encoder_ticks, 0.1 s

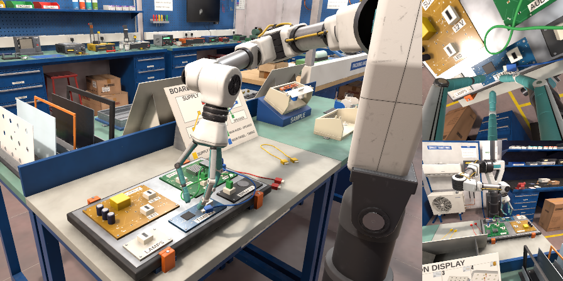R joints 75 45 -96 121 -109 68 66, 369 -36 947, 8 24 -97, -97 -20 -13, 33, tips 0 -23 199, 19 11 199, -20 11 199. Torso joints 481. Base. Camera 58 574 1377, 39 -85 -37, -91 -42 2
2906,2558,959,3424,805,2816,2797,33,0,-23,199,19,11,199,-20,11,199,481,0,0,2048

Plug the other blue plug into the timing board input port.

2939,2474,933,3372,844,2927,2826,35,0,-23,199,20,12,199,-20,12,199,482,0,0,2048
